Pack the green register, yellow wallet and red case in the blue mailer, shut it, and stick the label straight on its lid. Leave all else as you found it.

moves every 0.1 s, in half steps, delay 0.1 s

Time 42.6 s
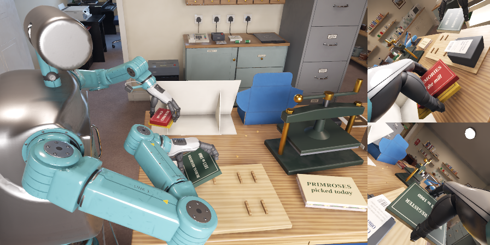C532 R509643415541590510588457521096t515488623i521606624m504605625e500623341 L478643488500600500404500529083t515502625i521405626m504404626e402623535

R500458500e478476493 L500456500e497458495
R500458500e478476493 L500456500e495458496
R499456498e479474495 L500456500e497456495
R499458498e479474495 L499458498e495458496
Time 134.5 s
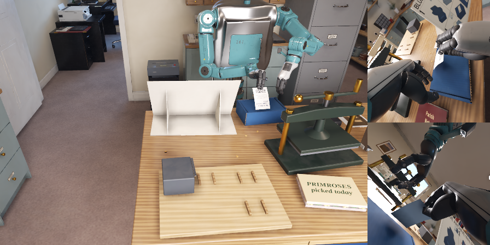C532 R596650565487551415508415447000t515542623i521553624m504554625e538660656 L622649562512598517559479578033t515477625i521430625m504429625e677612626

R496528522 L473512492500498500500
R496532529 L470514492
R496536529 L470516492
R496538522 L467518491
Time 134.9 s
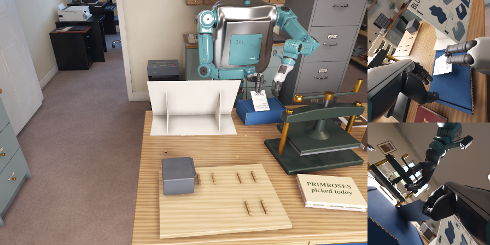C532 R595656570487551415508415448000t515542623i521553624m504554625e536661659 L616652561512598517558479578033t515477625i521430625m504429625e672613624

R497536517 L467518491
R498532511 L473516492
R499526506 L479512495
R499516503t501508498 L485508496
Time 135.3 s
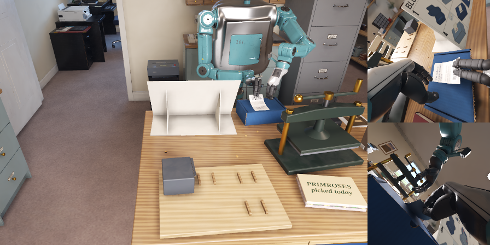C532 R595664573487551415509415448000t515542623i521553624m504554625e534662663 L610655559512598517558479578033t515477625i521430625m504429625e666613623

R501510502 L489506498
R500504500
hold
hold
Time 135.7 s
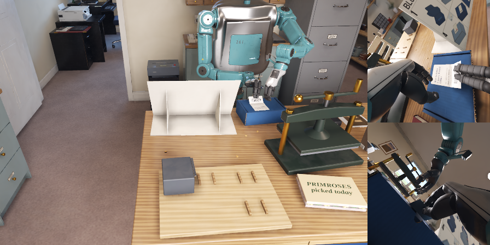C532 R595665573487551415508415448000t515542624i521553625m504554625e534662663 L608656559512598517558479578033t515477625i521430625m504429625e664614623

hold
L479516495
L460530491
L457536494
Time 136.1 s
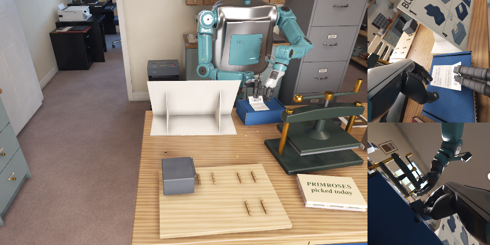C532 R595665573487551415508415447000t515542624i521553625m504554625e534662663 L605659558512598517558479578033t515477625i521430625m504429625e662614623

L471534496
L483530497
L492524498
R500498500 L499518498
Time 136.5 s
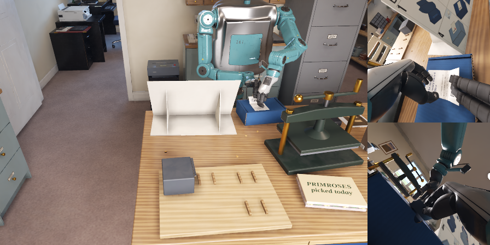C532 R595665573487551415508415447000t515542624i521553625m504554625e534662663 L599665557512598517558479578033t515477625i521430625m504429625e655615623

R500496500t501506498i500496499 L500514500
R500496500t500502500i500499500m500499500 L501510502
Rt500499500i500501500m500501500
Rt500499500m500502500
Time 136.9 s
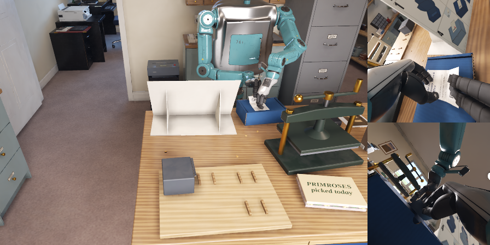C532 R595665574487551415508415448000t515542624i521554625m504555626e534662663 L599667557512598516559480579032t515477625i521431625m504429625e654616623

Rt500498500i500502500m500502500
Rt500497500i500503500m500503500 Li500498501
Rt500493500i500506500m500505500
Rt500492500
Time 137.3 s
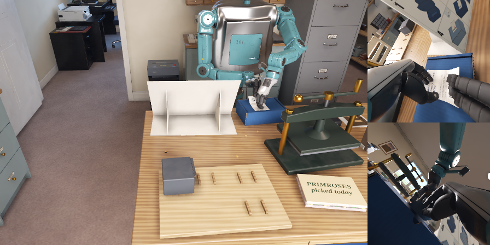C532 R595665574487551415508415448003t515539624i521556625m504558625e534662663 L599667557511598516559480579032t515477625i521431625m504429625e654616623

Rt501492500 Li500497501
Rt501494501 L503508501
hold
R499500503t501498500
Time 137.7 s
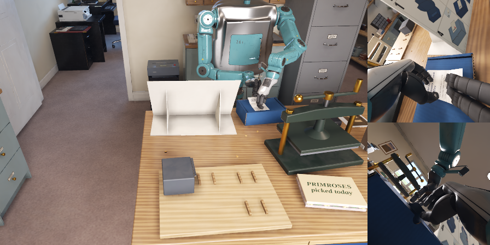C532 R595665574487551415508415448015t515530624i521560625m504561626e534662663 L599667557511598516559480579032t515477625i521431625m504429625e654616623

R498500508 Li500496501
R499500513t500501500i500501501 Li500495501
R499500520
R498498526t499501500e490502510
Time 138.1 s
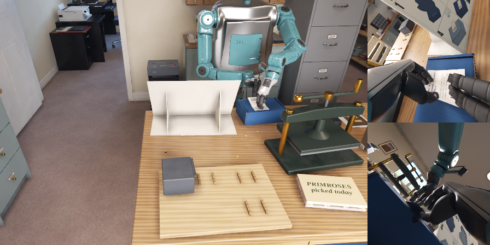C532 R594665575487551415508415448016t516530625i521561626m504561626e534662664 L599667557511598516559480579032t515477625i521432625m504429625e654616623

R495498528t499501500
R487496524t499502500 Li501494501
R478492518 Li501494500
R455484509
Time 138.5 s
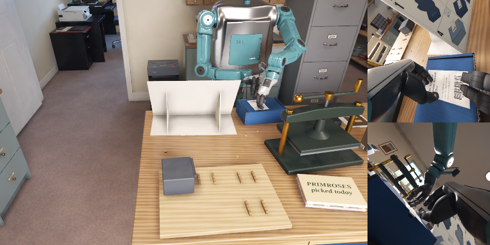C532 R593664581487551415508415448015t515531625i521562626m504561626e531662667 L599667557512598516559480579032t515477625i521431625m504429625e654616623

R430476500
R412468488
R407462479 Lm500500501
R417464475e428480491 Li500494502
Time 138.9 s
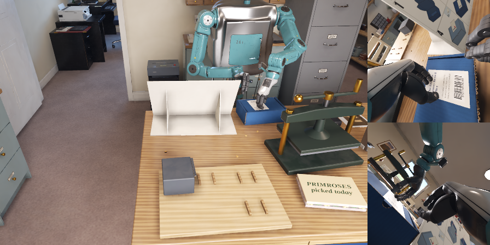C532 R577658580487551415509415447014t515532625i521562626m504561626e519661669 L599667557512598516559480579032t515477625i522430625m504430625e654616623

R435470477e443480488
R464482484
R488494494 Li500494501
hold
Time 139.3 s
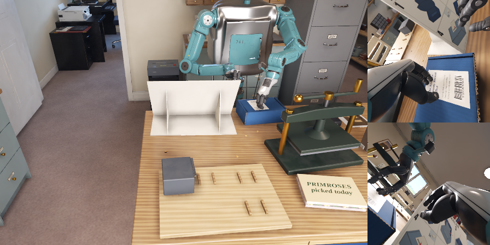C532 R566653576487551415509415447014t515532625i521562626m504561626e507657668 L599667557512598516559480579032t515477625i521430626m504430626e654616623

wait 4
R501502497
Li499494501m499499500
hold
hold
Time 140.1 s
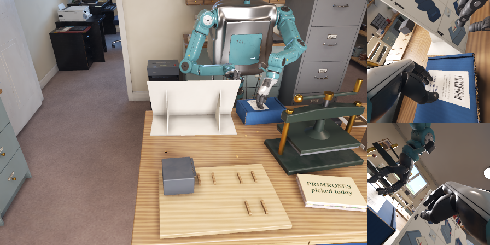C532 R566653576487551415508415448014t515532625i521562626m504561626e508658668 L599667557512598516559480579032t515477625i521430626m504430625e654616623

L501496512i500493501
L501488526501502497500
L496488547i501497500m501500500e536510507
L492496559i501504499
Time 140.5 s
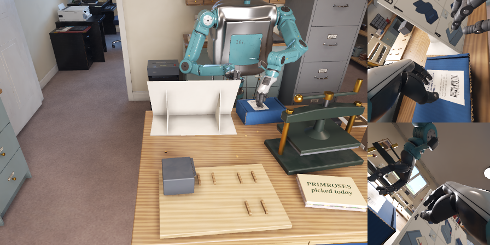C532 R566653576487551415508415447014t515532625i521562626m504561626e508658668 L599665561513598516559480578036t515477625i521424626m503429625e657617623

L493508546i500506499
L496516522
L500516507
L501510502
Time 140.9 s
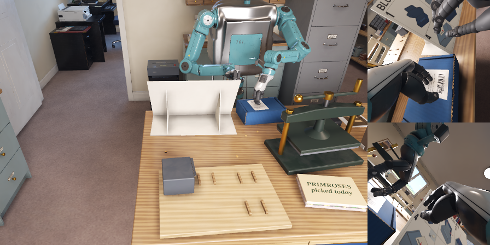C532 R566653576487551415508415448014t515532625i521562626m504561626e508658668 L598667569513598516559480578033t515477625i521429625m504429626e662621626

L501496504
L501486512
L495486535
L492496555
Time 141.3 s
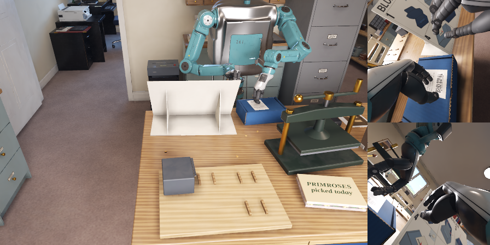C532 R566653576487551415508415447014t515532625i521562626m504561626e508658668 L598666571513598516559480578033t515477625i521430625m504429625e663621626

L495510545
L496516519
L499516506
Rt500498500i500502500m500502500 L498512501
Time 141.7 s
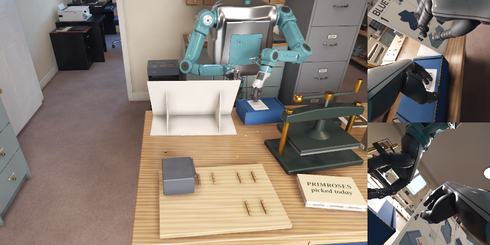C532 R566653576487551415508415448014t515532625i521562626m504561626e508658668 L597667578513598516559480578033t515477625i521430625m504429625e666624628

R499490498t500493500i500507500m500508500
R501476494t500487500i500513500m500513500 L501506502t500503500i501496500m500497500
R500452490t500485500i500515500m500515500 L501492502t500508500i501489500m500490500
R501434487m500511500 L504476502t500513500i501481500m500483500
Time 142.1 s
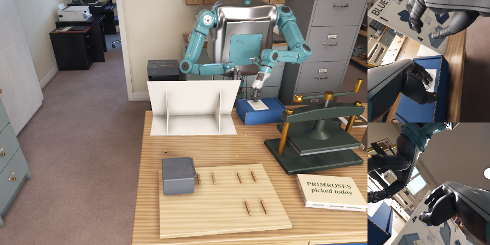C532 R566649575487551415508415447033t515523625i521571626m504571626e508657667 L597668578513598516559480578035t515479625i521430625m504429625e666625628

R503428486 L521454502
R502436489e510496466 L542440505i500495500m500495500
R503454493e505496472 L562434508i499501500
R501472494 L576434511i499503500
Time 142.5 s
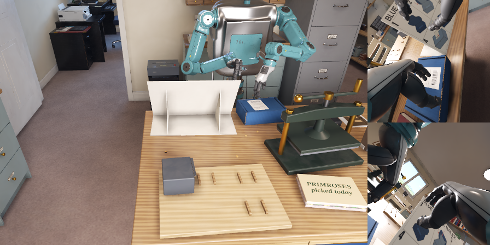C532 R567635573487551415508415447049t515515625i521579626m504579626e510657661 L603658579513598516559480578061t515490625i522414625m504414625e670622628

R501488497 L581434512m500501500
L580434510e564466512
R500500500 L575438509
L567444509
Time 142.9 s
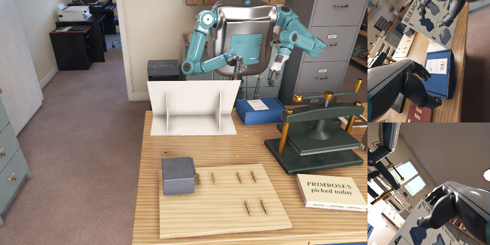C532 R567633572487551415509415447049t515515625i521579626m504580626e511657659 L620644581513598516559480578060t515491625i521416625m504415625e684616630

L549460507
L531476506
L514488503
hold
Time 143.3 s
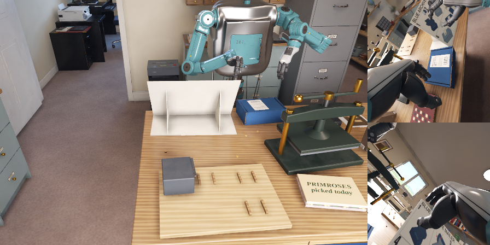C532 R567633572487551415508415448049t515515625i521579626m504580626e511657659 L629636583513598516559480578060t515491625i521416625m504415625e691612632

hold
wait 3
R500498500
hold
hold
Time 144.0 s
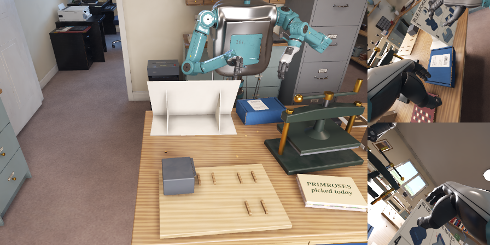C532 R567633572487551415509415447049t515515625i521579626m504580626e511657659 L629636583513598516559479578060t515491625i521416625m504415625e692611632

hold
hold
hold
hold
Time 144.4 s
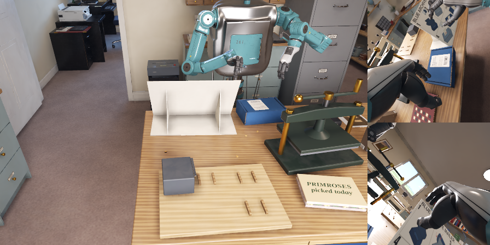C532 R567633572487551415508415448049t515515625i521579626m504580626e511657659 L629636583513598516559479578060t515491625i521416625m504415625e692611632

hold
hold
hold
hold
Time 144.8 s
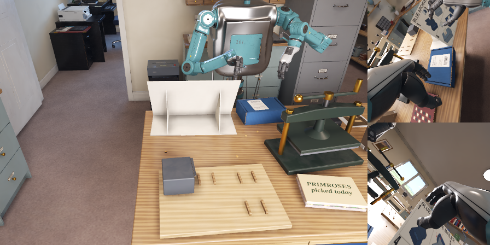C532 R567633572487551415508415448049t515515625i521579626m504580626e511657659 L629636583513598516559479578060t515491625i521416625m504415625e692611632

done
